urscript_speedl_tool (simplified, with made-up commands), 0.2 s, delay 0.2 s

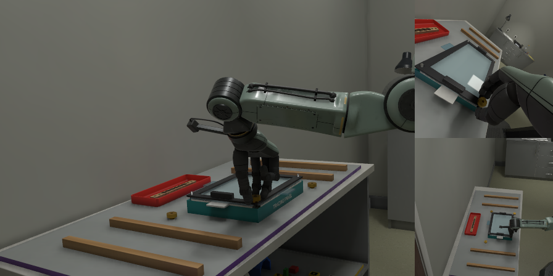R 90 291 1042, 0 100 0, 57 0 82, 34, tips 19 30 148, 31 83 150, 9 83 150, -13 48 78. Base. Camera 370, -1 15 99, 100 6 0

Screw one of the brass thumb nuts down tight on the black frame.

speedl(in_tool([0.001, 0.000, -0.004, 0.01, 0.00, -0.87]), a=5)
rq_move(192)
set_thumb([0.004, 0.019, 0.000])
set_index([-0.002, -0.022, -0.003])
set_middle([-0.001, -0.014, -0.003])
set_ring([0.000, 0.000, 0.000])
set_base([0.000, 0.000, 0.00])
